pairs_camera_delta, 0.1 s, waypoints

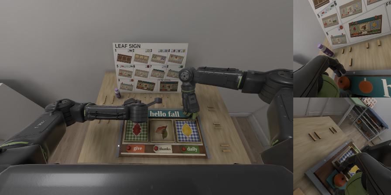R 232 84 618, 0 57 82, 28 79 -54, 41, tips 15 19 124, 24 74 126, 6 75 125, -10 40 66, -21 40 59. L -67 78 621, 0 54 84, 51 72 -46, 41, tips 15 -19 124, 24 -75 125, 7 -75 125, -10 -40 66, -21 -39 59. Base. Head 0 56. Camera 1405, 0 -56 -83

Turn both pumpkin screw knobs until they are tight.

R: position x=+0 y=+0 z=+1 rotation rx=+0.0 ry=+0.4 rz=+0.3 grip=-6 thumb thumb_x=+0 thumb_y=+4 thumb_z=+0 index index_x=+0 index_y=-4 index_z=+0 middle middle_x=+0 middle_y=-4 middle_z=+0 ring ring_x=+0 ring_y=+0 ring_z=-1 little little_x=-1 little_y=+0 little_z=+0 | L: position x=+0 y=+1 z=+0 rotation rx=-0.2 ry=+0.5 rz=+0.9 grip=-4 thumb thumb_x=+0 thumb_y=-3 thumb_z=+0 index index_x=+0 index_y=+3 index_z=+0 middle middle_x=+0 middle_y=+3 middle_z=+0 ring ring_x=+0 ring_y=-1 ring_z=+0 little little_x=+0 little_y=-1 little_z=-1 | head pan=+0.9 tilt=+0.3
